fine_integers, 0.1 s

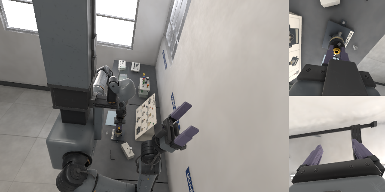R 411 -249 1030, 38 0 92, 3 100 -2, 94. L 208 479 108, 0 0 -100, -98 -18 0, 23. Base. Camera 207 -637 1398, 11 78 -62, 99 -1 17
41075,-24924,102955,-99,3946,-357,9400,20821,47871,10812,24108,-20142,59,2290,0,0,0

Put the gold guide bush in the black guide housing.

41065,-24918,102938,-99,3949,-357,9400,20727,47892,10613,24095,-20134,14,0,-5,-3,0
